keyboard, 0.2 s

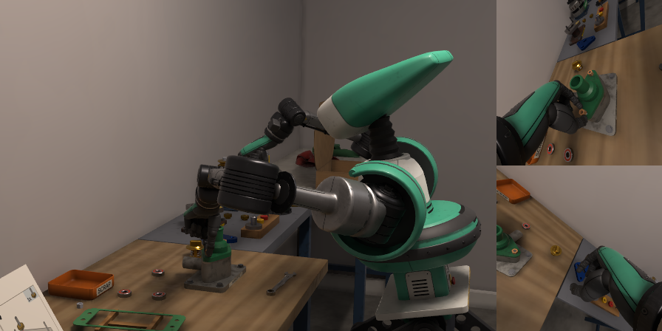R 14 371 1857, 1 100 -1, -95 1 31, 14, tips 15 26 124, 15 67 125, 6 44 74, -10 40 66, -21 39 60. L -91 482 1606, -1 100 0, 29 1 -96, 7, tips 15 -31 124, 15 -62 125, 7 -44 71, -10 -40 63, -22 -40 57. Base. Camera 575, 0 17 99, 100 -1 0

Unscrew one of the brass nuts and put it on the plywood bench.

L> e2 index 0 -1 0 ring 0 0 2 little 1 1 2
